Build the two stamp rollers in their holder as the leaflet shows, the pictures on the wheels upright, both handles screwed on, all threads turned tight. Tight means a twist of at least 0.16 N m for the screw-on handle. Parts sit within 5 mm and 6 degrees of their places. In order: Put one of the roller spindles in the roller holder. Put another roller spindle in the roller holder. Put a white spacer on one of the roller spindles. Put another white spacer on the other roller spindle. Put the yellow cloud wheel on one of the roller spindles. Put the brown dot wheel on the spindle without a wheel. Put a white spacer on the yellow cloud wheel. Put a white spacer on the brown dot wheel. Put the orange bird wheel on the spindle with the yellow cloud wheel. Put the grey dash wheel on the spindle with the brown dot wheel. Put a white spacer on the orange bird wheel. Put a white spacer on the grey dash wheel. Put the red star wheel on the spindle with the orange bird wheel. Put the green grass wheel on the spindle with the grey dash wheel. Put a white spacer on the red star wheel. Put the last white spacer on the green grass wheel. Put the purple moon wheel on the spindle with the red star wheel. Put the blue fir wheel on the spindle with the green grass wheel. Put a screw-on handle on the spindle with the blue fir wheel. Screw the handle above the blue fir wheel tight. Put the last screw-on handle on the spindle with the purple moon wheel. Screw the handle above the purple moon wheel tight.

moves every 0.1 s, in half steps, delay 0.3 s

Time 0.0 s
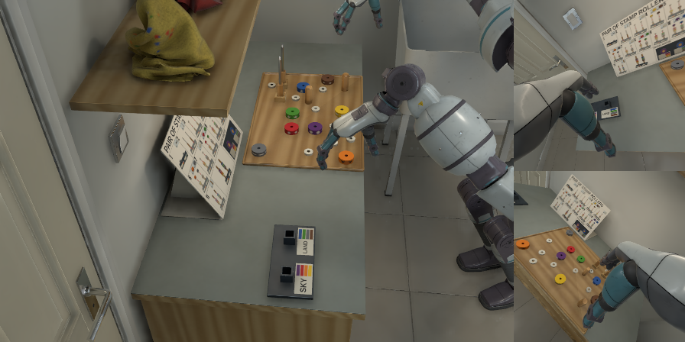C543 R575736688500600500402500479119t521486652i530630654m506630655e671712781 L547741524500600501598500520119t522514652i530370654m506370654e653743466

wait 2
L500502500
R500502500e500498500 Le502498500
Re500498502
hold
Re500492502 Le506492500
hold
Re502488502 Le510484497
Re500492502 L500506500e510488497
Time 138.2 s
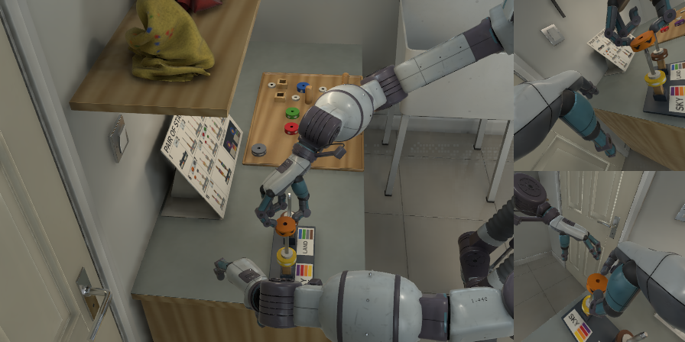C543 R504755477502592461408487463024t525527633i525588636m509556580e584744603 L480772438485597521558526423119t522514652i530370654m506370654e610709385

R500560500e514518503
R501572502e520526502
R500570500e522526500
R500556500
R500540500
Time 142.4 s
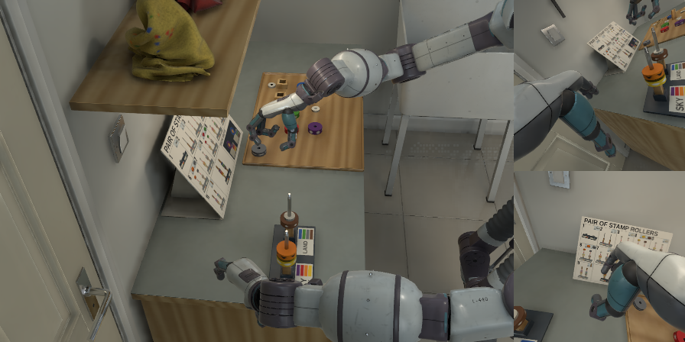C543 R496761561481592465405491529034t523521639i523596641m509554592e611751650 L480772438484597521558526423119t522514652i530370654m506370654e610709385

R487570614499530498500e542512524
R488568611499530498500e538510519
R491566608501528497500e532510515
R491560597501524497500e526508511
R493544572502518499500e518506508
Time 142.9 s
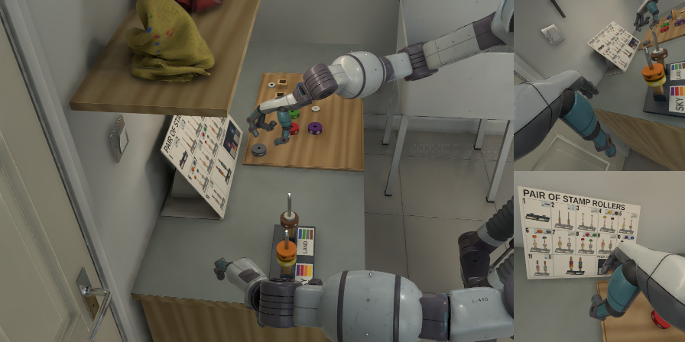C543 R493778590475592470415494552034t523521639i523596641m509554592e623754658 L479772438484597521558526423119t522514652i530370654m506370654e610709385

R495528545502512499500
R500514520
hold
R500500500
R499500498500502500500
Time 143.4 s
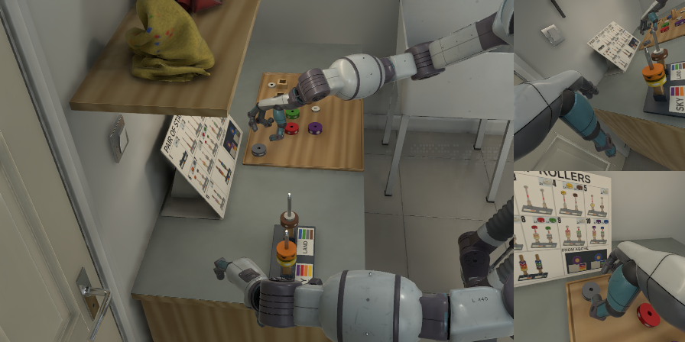C543 R491791612472593475426495567034t523521639i523596641m509554592e629756661 L480772438484597521558526423119t522514652i530370654m506370654e610709385

hold
R500500500
hold
hold
R492518490
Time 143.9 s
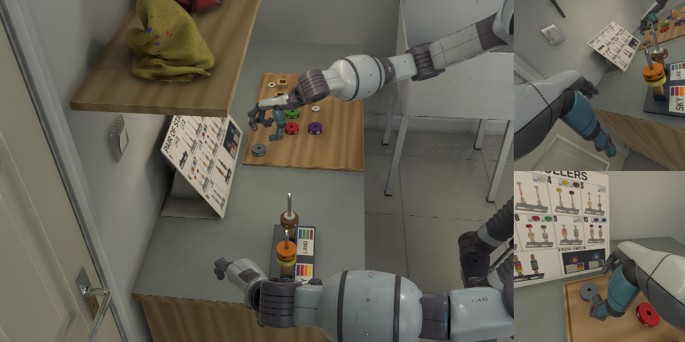C543 R490792613471593476427495568034t523521639i523596641m509554592e629756660 L480772438484597521558526423119t522514652i530370654m506370654e610709385

R482536482
R479550476
R481550480
R491544489e498510484
R498534494
R501516502
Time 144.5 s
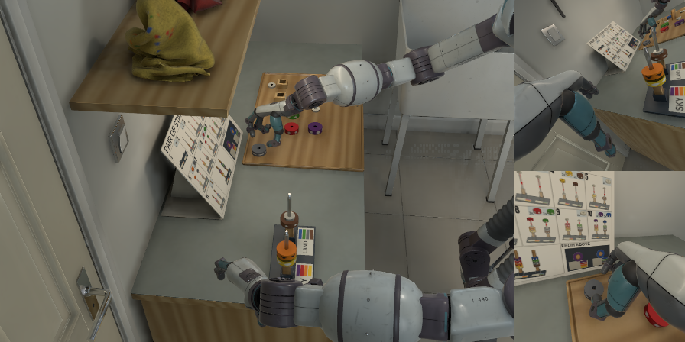C543 R488798610472593475427496568034t523521639i523596641m509554592e627758656 L480772438484597521558526423119t522514652i530370654m506370654e610709385

hold
hold
hold
Rt501502496i501498497
Rt501505494i501495495
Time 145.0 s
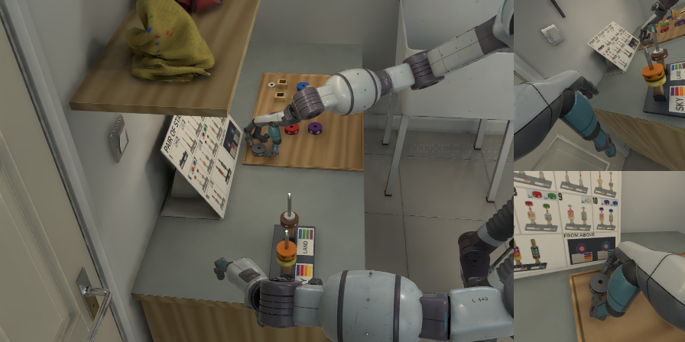C543 R487805608471593476427495568034t523521639i523596641m509554592e627760654 L480772438484597521558526423119t522514652i530370654m506370654e610709385

R500500500
Ri501496497
Rt500499502i500501500
Rt500502502i500497500m500500498
Rt501506501i501494499m500499496
Rt501507500i501493499
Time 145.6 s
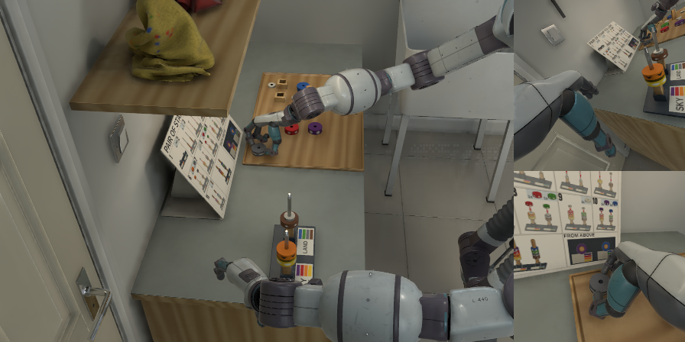C543 R486805608471593476427495568027t524525634i524591636m509554592e627760654 L480772438484597521558526423119t522514652i530370654m506370654e610709385

Rt501508497i502492496m500500496
Rt500508495i501492496m500500496
Rm500500496
Rm500500496
Rt501508498i501493498m500500496
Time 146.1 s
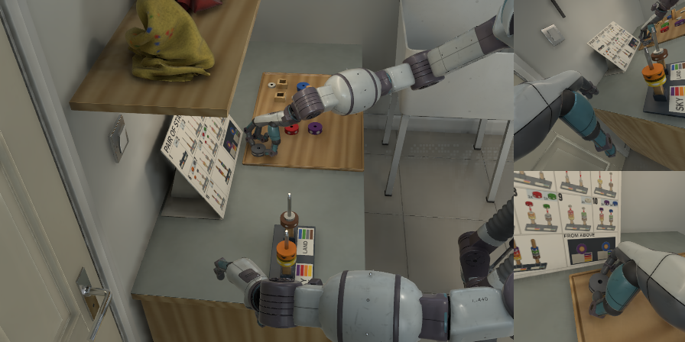C543 R486805608471593476427495568025t524526635i525590635m509553588e627760654 L480772438484597521558526423119t522514652i530370654m506370654e610709385

Rm500500496
R500498500
R500486500i501492498m500501498
R499468498500498500500
R501446491500496500500
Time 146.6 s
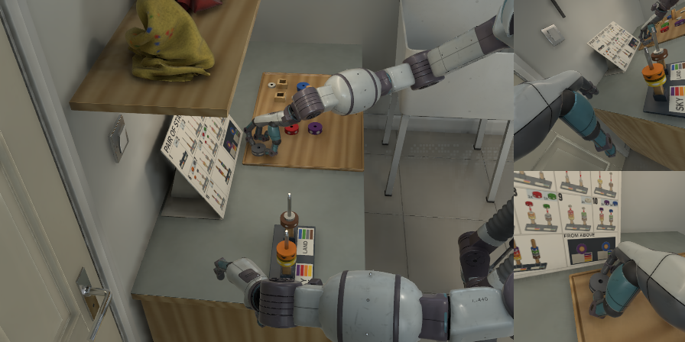C543 R486805608471593476427495568025t524526634i525590635m509553581e627760654 L480772438484597521558526423119t522514652i530370654m506370654e610709385

R504434474500492500500m500502498e488482512
R512432436500480500500e485480511
R518436402500466500500e479482507
R522442380500458500500e476484499
R524448375499456498500e471486493
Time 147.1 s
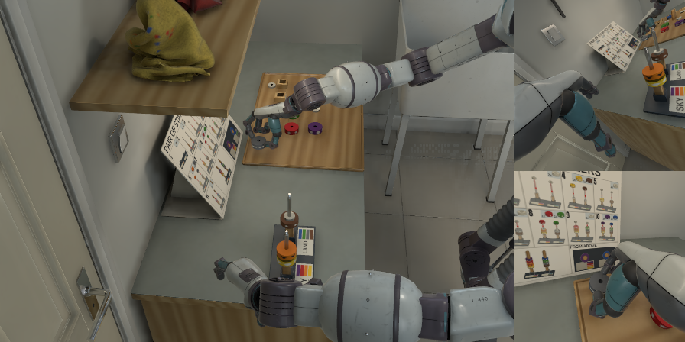C543 R487794605472593474424495565026t524526634i525590635m509555579e625758655 L479772438484597521558526423119t522514652i530370654m506370654e610709385

R523446373499456498500e464484487
R525448373499456498500e460484482
R523448373497454499500e456482477
R521446374497454499500e452480472
R523448373497456499500e449478465
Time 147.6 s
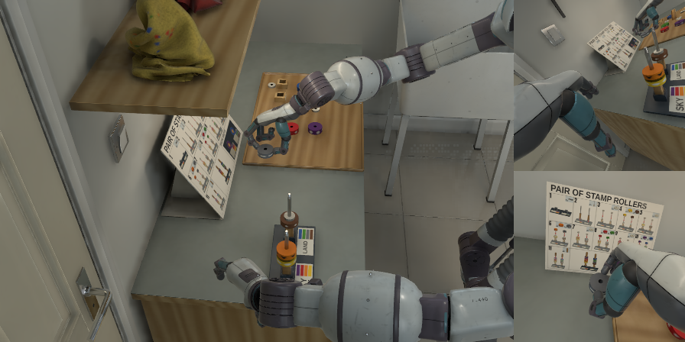C543 R493780574483593467406495534026t524526634i525590635m509556578e619754654 L480772438485597521558526423119t522514652i530370654m506370654e610709385

R523448373497456499500e444478460
R522446372498456501500e441476453
R523450373499456498500e439474447
R522450376499458498500e439472443
R518454388499462498500e446472442
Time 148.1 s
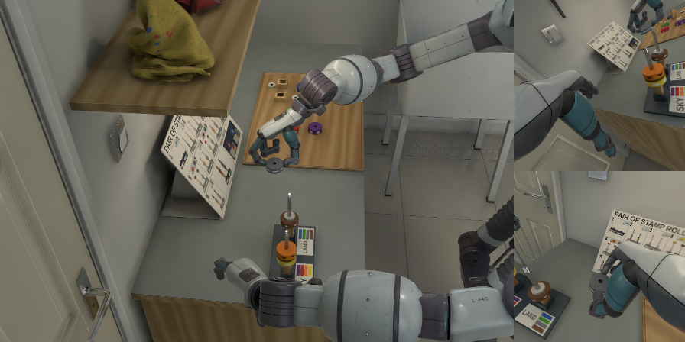C543 R500766542497593463400495496026t524526634i525590635m509556578e606749646 L479772438484597521558526423119t522514652i530370654m506370654e610709385

R514466414498470501500e459480454
R509474444498480501500
R506490474
hold
R499500503
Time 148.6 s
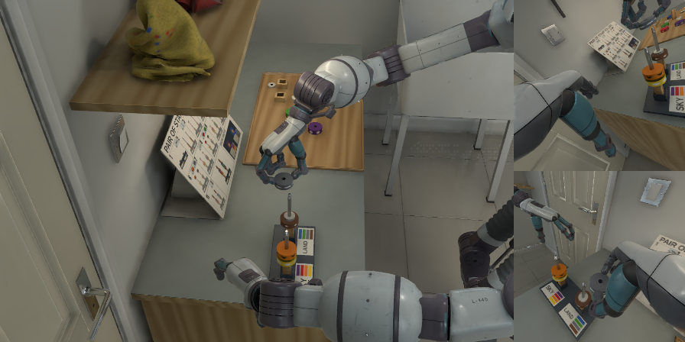C543 R505755515508593464406495465026t524526634i525590635m509556578e592742633 L479772437484597521558526423119t522514652i530370654m506370654e610709385

hold
hold
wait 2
R508504484
R516506470
R515512468
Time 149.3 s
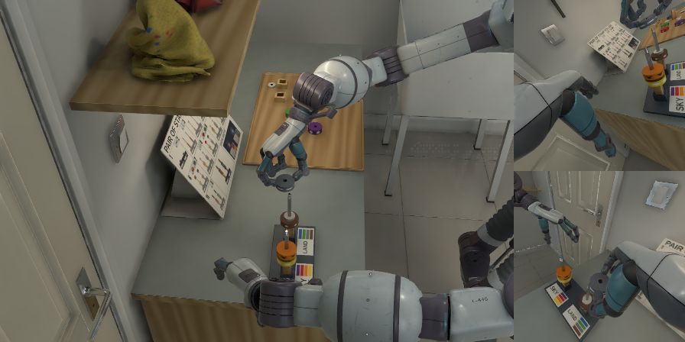C543 R506755513509593464407495463026t524526634i525590635m509556578e591741631 L479772438484597521558526423119t522514652i530370654m506370654e610709385

R509514479
R505518491
R502524499
R499540503
R500560500
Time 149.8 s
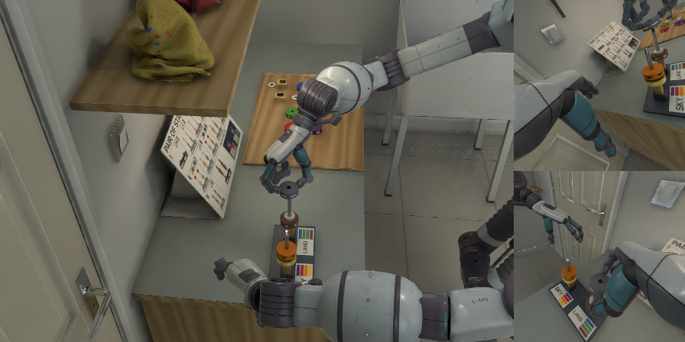C543 R508757508510593464407495463026t524526634i525590635m509556578e591743628 L480772437484597521558526423119t522514652i530370654m506370654e610709385

R500574500
R500572500
R500558500e516518502
R500540500
R500518500
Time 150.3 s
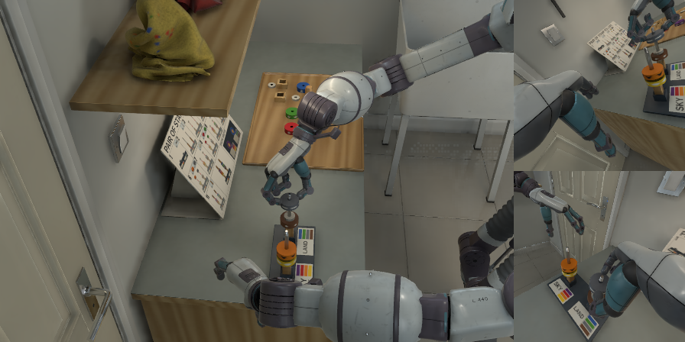C543 R508768508510593464407495463026t524526634i525590635m509556578e594748627 L480772438485597521558526423119t522514652i530370654m506370654e610709385

hold
R500500500
hold
Rt501505499i501494498
Rt500502500i500498500
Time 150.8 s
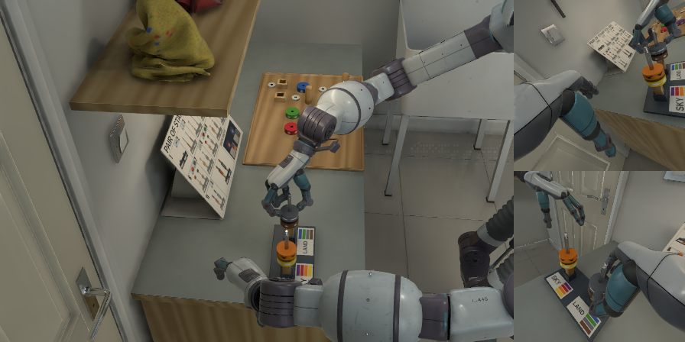C543 R508777508510593464407495463026t524526634i525590635m509556578e597751627 L479772438484597521558526423119t522514652i530370654m506370654e610709385

Rt500499500i500501500
hold
Rt500499500i500501500
Rt500499500
Rt498497503i499503503
Rt501494506i499503505m500499504
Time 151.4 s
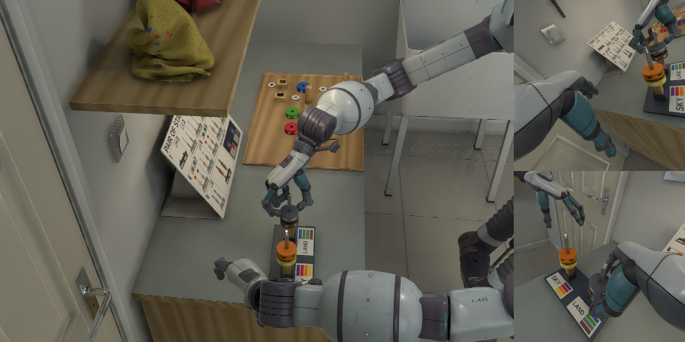C543 R508777508509593464407495463028t524525634i525591635m509556578e597751627 L480772438484597521558526423119t522514652i530370654m506370654e610709385

Rt497496505i498505506m500498509
Ri499502503m500499510
Rm500499509
Rm500500506
R501496502t502501500
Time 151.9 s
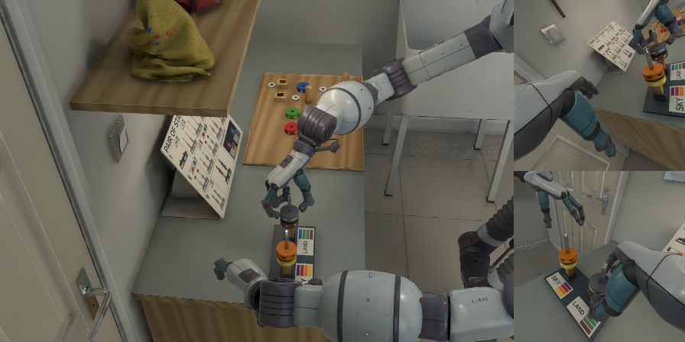C543 R508778508509593464407495463035t523519639i523596641m509554584e597751627 L480772438484597521558526423119t522514652i530370654m506370654e610709385

R499476507m500500502
R499454518
R505446554500510500500
R514456592500520500500
R524482620500528500500e558506588
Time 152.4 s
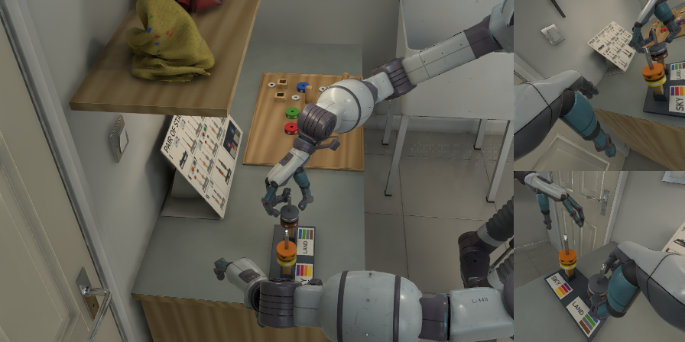C543 R508775509509593464407495463034t523521640i523596641m509554592e597751628 L479772438484597521558526423119t522514652i530370654m506370654e610709385

R532504630498534501500e575514592
R536520632498536501500e587518589
R538522632500536500500e591516583
R537520630500536500500e591510577
R535522631500538500500e591504573
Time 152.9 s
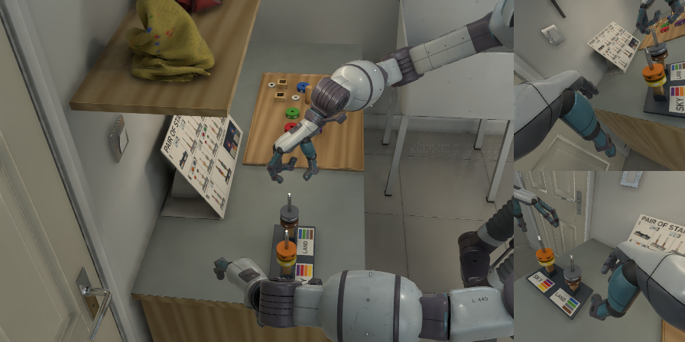C543 R513769534500592462401494484034t523521639i523596641m509554592e606750644 L480772438484597521558526423119t522514652i530370654m506370654e610709385

R535524631501538502500
R536522632501536502500
R538524632500536500500
R535524631500536500500e587484559
R534522629502538499500e584476556
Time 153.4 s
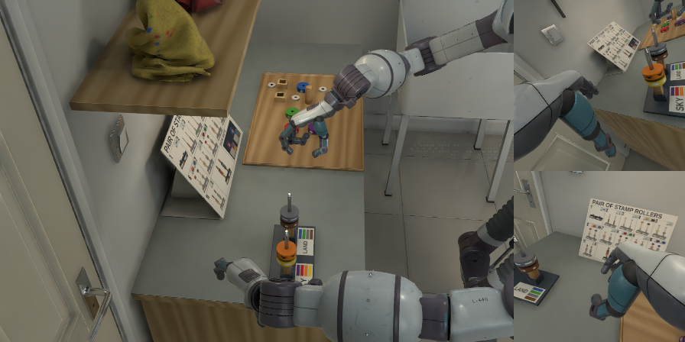C543 R521773568487592463402492517034t523521639i523596641m509554592e630753664 L479772438484597521558526423119t522514652i530370654m506370654e610709385

R535522631502538499500e582474552
R535522631501538502500e582474546
R535524631501536502500e579472545
R535520631501536502500e573466541
R533520631500538500500e569464536
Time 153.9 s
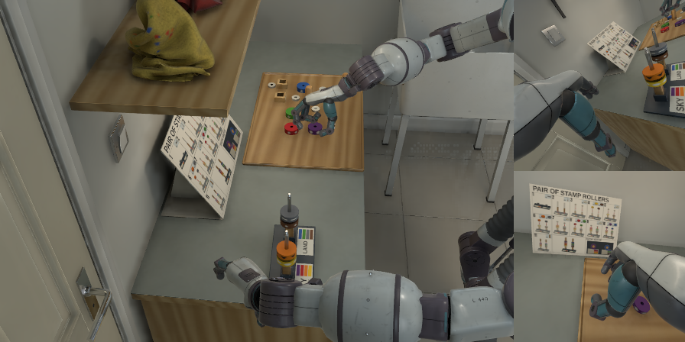C543 R530779601475592468412492547034t523521639i523596641m509554592e653749679 L479771437484597521558526423119t522514652i530370654m506370654e610709385

R534524629500538500500e565464531
R532524630500538500500e559462527
R533524631502538499500e554462525
R533522631503538501500e549462523
R534524629503538501500e544464523
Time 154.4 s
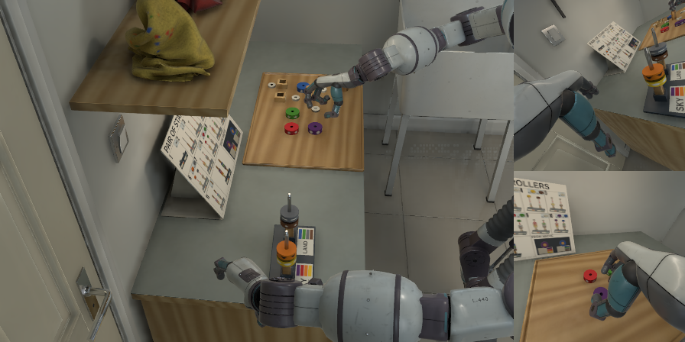C543 R538784634465591477431492572034t523521639i523596641m509554592e672740689 L480771438484597521558526423119t522514652i530370654m506370654e610709385

R534524629500538500500
R534520629500538500500
R533520631500538500500
R532522623500536500500e524476510
R530520613502532499500e516480508
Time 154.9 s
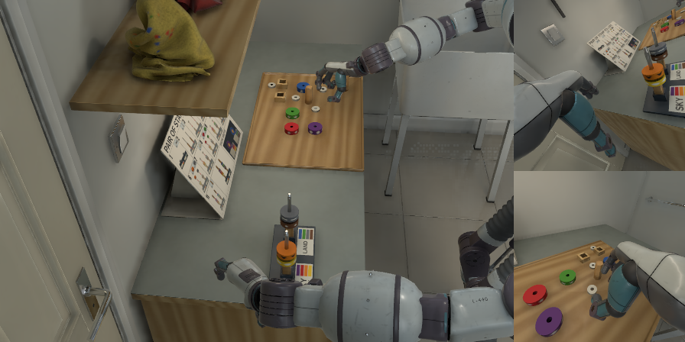C543 R546789668459591489458492591034t523521639i523596641m509554592e684730695 L480772438484597521558526423119t522514652i530370654m506370654e610709385

R522514584503524501500e509488505
R514512555502516499500e505498502
R506506526502508499500
R502500510
hold
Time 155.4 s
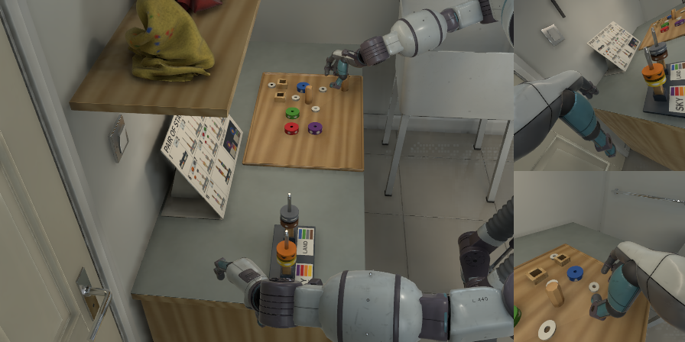C543 R553794695457590500483492598034t523521639i523596641m509554592e690724698 L480772438485597521558526423119t522514652i530370654m506370654e610709385

hold
hold
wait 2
R486518502t501503494i501496494
R473534503500502500500t501506494i502493494
R470550502t501505495i501495495
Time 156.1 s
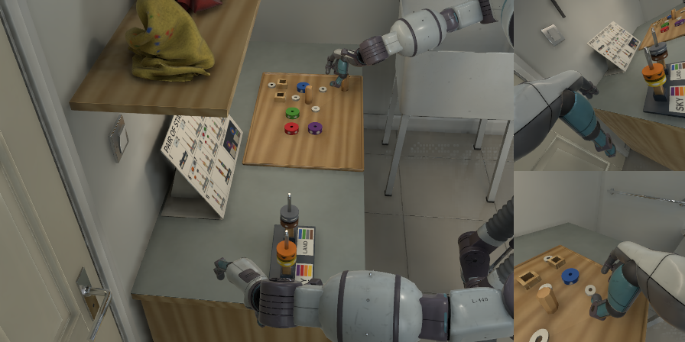C543 R554794697457590502485491599034t523521639i523596641m509554592e690724698 L479772438484597521558526423119t522514652i530370654m506370654e610709385

R475550502i500496499e482542477
R486546502i500496500
R494532500
R502520499t500502500
Rt500501500
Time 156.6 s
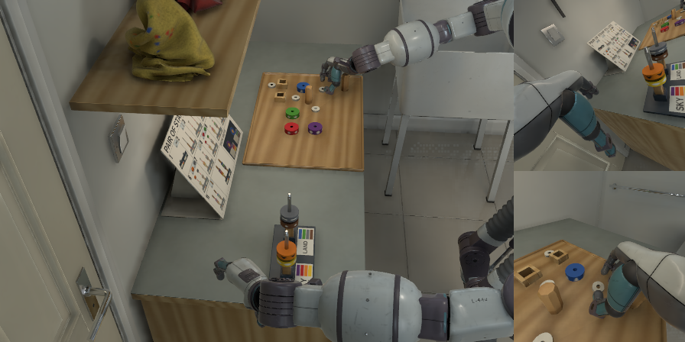C543 R548804698457590502486492599025t524526634i525589635m509554592e686733694 L479772438484597521558526423119t522514652i530370654m506370654e610709385

Rt500503499i501497499m500500499
Rt500506498i501494498m500500496
Rt500506499
Ri500496499m500500496
R500500500t500503500i500497500m500500496
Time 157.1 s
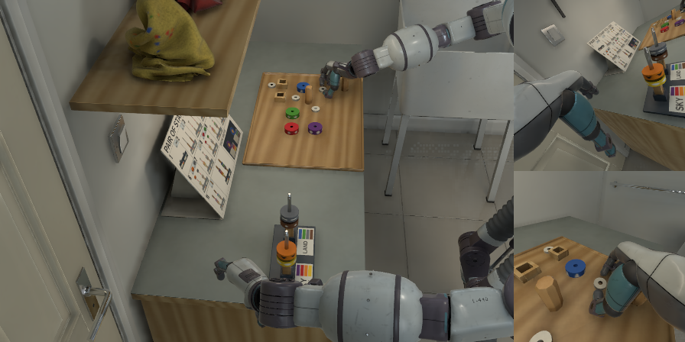C543 R548807698457590502486491599020t525529633i525585635m509554592e686736692 L480772437484597521558526423119t522514652i530370654m506370654e610709385

Rt500498501i500501502m499500505
Rt499500501i500498502
Rt499503501i500497501
Ri500495500
Rt500502500i500498500
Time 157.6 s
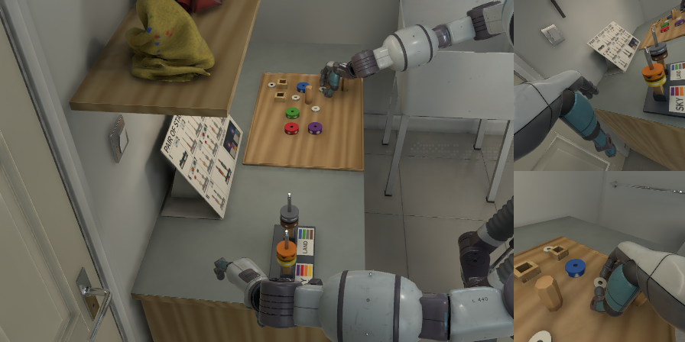C543 R548807698457590502486491599013t525534632i526580635m508554590e686736692 L480772438484597521558526423119t522514652i530370654m506370654e610709386

Rt500501499i500498499m500500499
Rt500503498i500497498m501500497
Ri501497498m501499496
Rt500504499i501496499m500500496
Ri501495499m500500496
R498504501t500503499m500500496
Rm500500496
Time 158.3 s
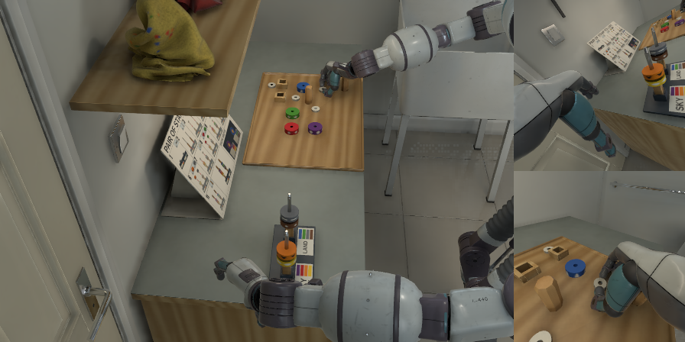C543 R548807698457590502486491599011t524535633i526579635m509553590e686736692 L480772438484597521558526423119t522514652i530370654m506370654e610709386

R500504500t500504498m500500496
Rt500505498i501494497m500500496
Rm500500496
R500502500t500506498m500501497
R500488500m500501498
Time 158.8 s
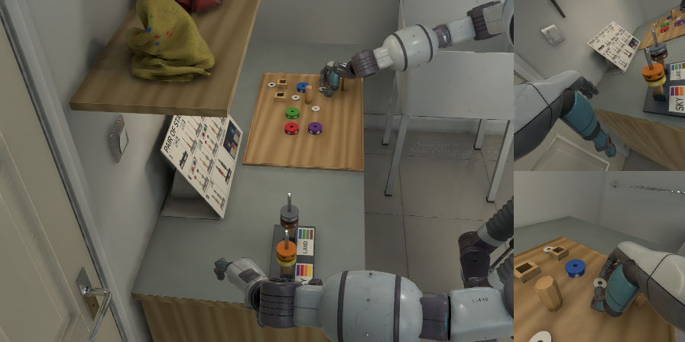C543 R548807698457590502486491599011t525535633i526579636m509554584e686736692 L480772437484597521558526423119t522514652i530370654m506370654e610709386

R499470498m500501498
R496448491500498500500t500505498i501494498m500501498
R496438474500494500500t500503499i500496499m500501499e496470517
R486440436500484500500t500502499i500497499m500500502e493476514
R479450403500476500500m500500504e487492505
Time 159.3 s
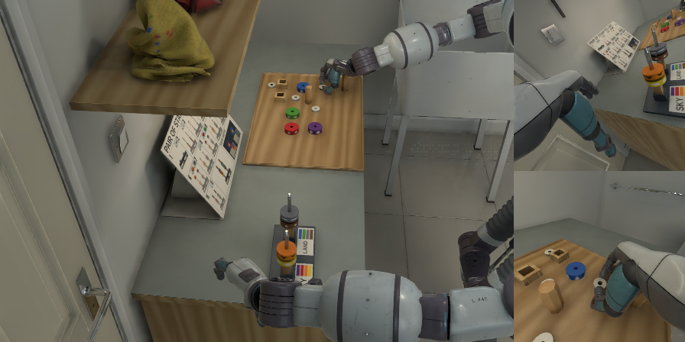C543 R548803698457590502486491599011t525535633i526578635m509555579e686735693 L479772438484597521558526423119t522514652i530370654m506370654e610709385

R473462379500470500500t500503499i501497499e481510495
R471468373500468500500t500504499i501496499m500500501e475518491
R471470373498468501500i501496498m500500499e470524486
R473470373497468499500t500505498i500495498m500500498e467528483
R473468373498468501500m500500497e462530481
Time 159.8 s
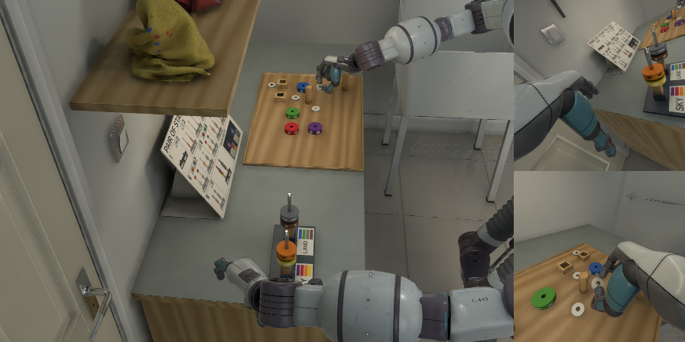C543 R543790676457590495469491595010t525536633i526577635m509555582e683732694 L480772438484597521558526423119t522514652i530370654m506370654e610709385

R473468373498468501500t501506498e457532479
R473472373498468501500e452534474
R471468373498468501500t501505498i501495498e446532470
R471470373498468501500e441532468
R471470373498470501500t500506498e436532466
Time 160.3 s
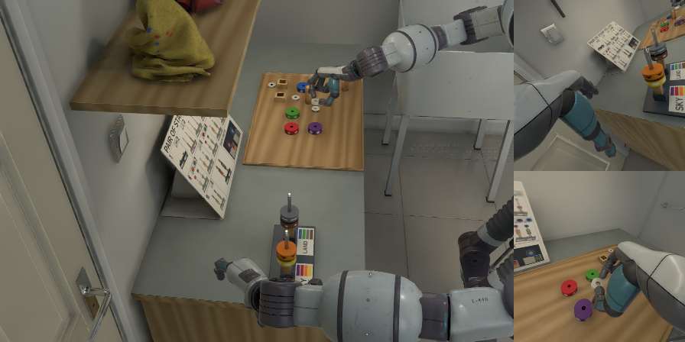C543 R536782643461590483444491583010t524536633i526577636m509555579e674740690 L480772438485597521558526423119t522514652i530370654m506370654e610709385

R471470373500470500500e432532461
R471466373500468500500e428528458
R473470373497468499500t501505498e427526455
R473472373497468499500e425524451
R470468372498468501500i501494497e422520448
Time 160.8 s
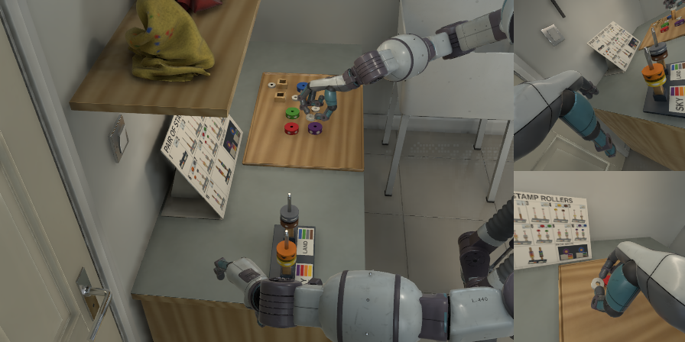C543 R529774611466590474425491565010t524536634i526577636m509555579e658748681 L479771438484597521558526423119t522514652i530370654m506370654e610709385

R470468372498468501500e419516445
R471470373498470501500e418514443
R471470373498470501500e416510440
R471470373498470501500e417504435
R471470373500468500500e418498432
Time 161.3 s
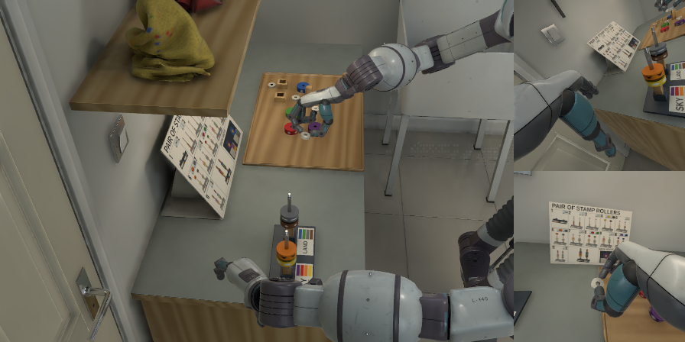C543 R523767577475590465409491542010t524536634i526577636m509555579e638754668 L480772438485597521558526423119t522514652i530370654m506370654e610709386

R470470372500468500500e419494430
R470472372498468501500e420490427
R470476372497470499500e423488424
R468478372498470501500e426486420
R468482370498468501500e429482417
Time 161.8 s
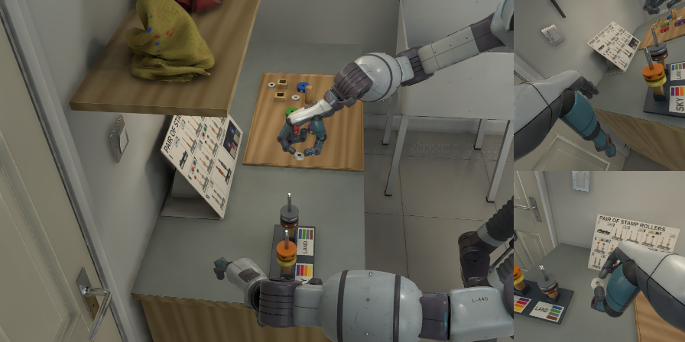C543 R516759544486591460402491515010t524536634i526577636m509555579e617754651 L479772438484597521558526423119t522514652i530370654m506370654e610709385

R469490368498468501500e434480415
R469492368498470501500e439478411
R470496370498470501500e443476409
R472502375498472501500e450476410
R472506386498474501500
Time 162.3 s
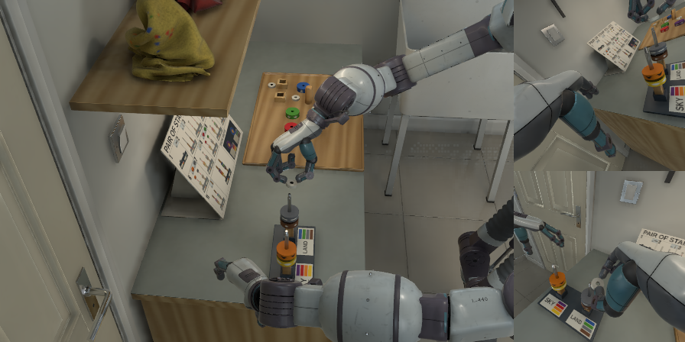C543 R509754511498591458401492488010t524536634i526577635m509555579e597750630 L479772438484597521558526423119t522514652i530370654m506370654e610709385

R480506415498482501500
R487506447498488501500
R493504477
hold
Rt501504498i501497498
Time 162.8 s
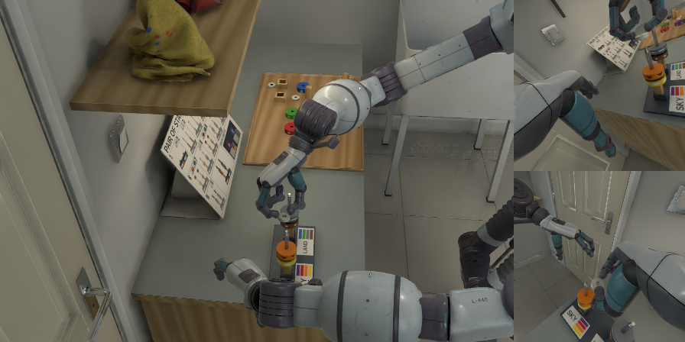C543 R503755483507591458406492466010t524536634i526577635m509555579e585743608 L479772437485597521558526423119t522514652i530370654m506370654e610709385

Rt500503499i500498499m500500501
Rm500500503
Rt500503499
Rm500500503
hold
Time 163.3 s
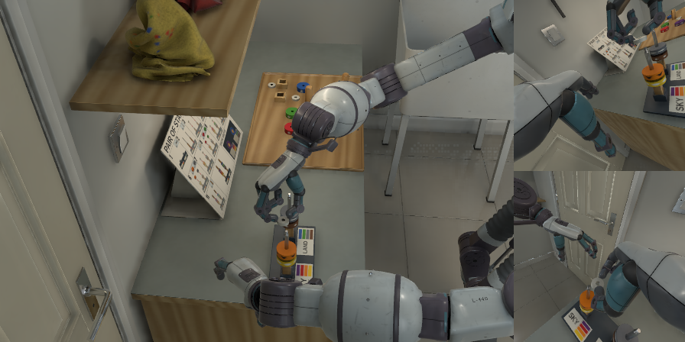C543 R502755481508590458407491465010t525536633i526577635m509555579e584743606 L480772438484597521558526423119t522514652i530370654m506370654e610709385

R500500500
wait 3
R506506484502500499500
R513510469506500498500
R513516469m500499501
R506518482
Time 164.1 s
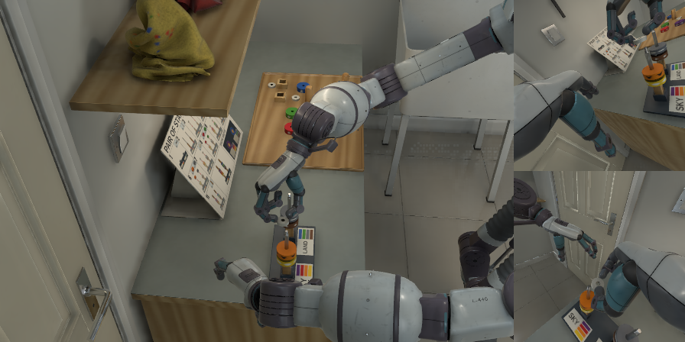C543 R502755481507590458407491465010t524536633i526577635m509555583e584743606 L480772438484597521558526423119t522514652i530370654m506370654e610709385

R501526497
R501532502t501503499
R501554502e512516504
R500568500
R500562500
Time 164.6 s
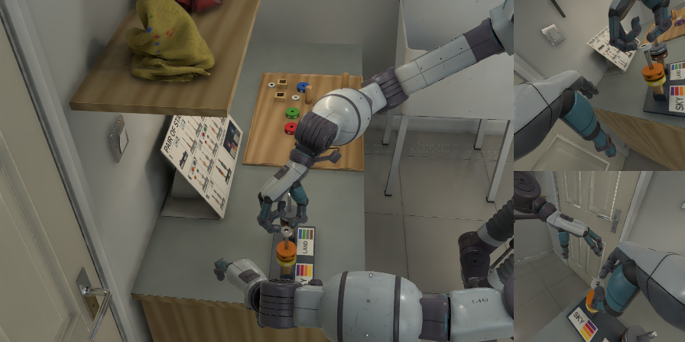C543 R504759476508591460407493465009t524536633i526577635m509554584e584744601 L480772437484597521558526423119t522514652i530370654m506370654e610709385

R500544500
R500522500
hold
hold
hold
